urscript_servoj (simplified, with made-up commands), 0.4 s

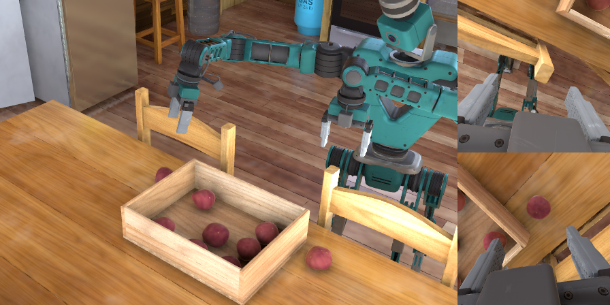R joints 87 82 -69 89 -102 98 -129, 430 -546 1002, 18 -17 -97, -73 -68 -2, 87. L joints 104 1 -81 80 -77 101 -98, 403 -72 1039, 0 0 -100, 0 -100 0, 94. Torso joints 141. Camera 1755 187 1860, -77 -33 -54, -41 91 3
right: servoj([1.5205, 1.4289, -1.2072, 1.5457, -1.7744, 1.7160, -2.2434])
right: rq_move(19)
left: servoj([1.8156, 0.0121, -1.4111, 1.4032, -1.3524, 1.7672, -1.7093])
left: rq_move(0)
set_torso([0.141])

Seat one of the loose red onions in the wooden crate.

right: servoj([1.4415, 1.3003, -1.2455, 1.2080, -1.7248, 1.6794, -2.4282])
